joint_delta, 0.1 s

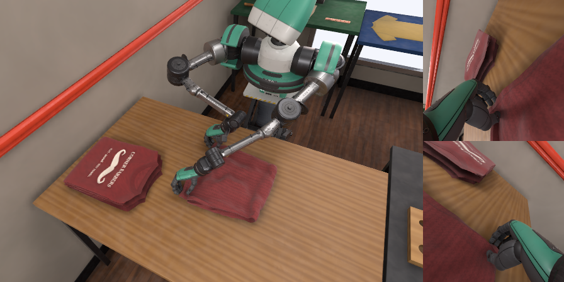R joints 99 33 -109 114 76 -109 173, 403 -154 816, 2 0 -100, 0 -100 0, 16, tips 16 34 123, 21 65 125, 4 65 125, -12 63 122, -28 65 109. L joints 82 -15 -76 23 89 -42 -68, 667 -161 817, 41 0 -91, -7 100 -3, 19, tips 13 -31 123, 21 -64 125, 4 -65 125, -12 -65 122, -28 -67 110. Torso joints 212. Base. Camera 1130 208 1746, -60 -31 -74, -43 90 -3

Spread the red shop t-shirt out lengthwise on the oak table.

R498498498494498502496501t499495501i501500500m500499500r500501500l501502500 L502476512453512499467493t502493498i500503499m500502499r500504500l500505500 B500500500
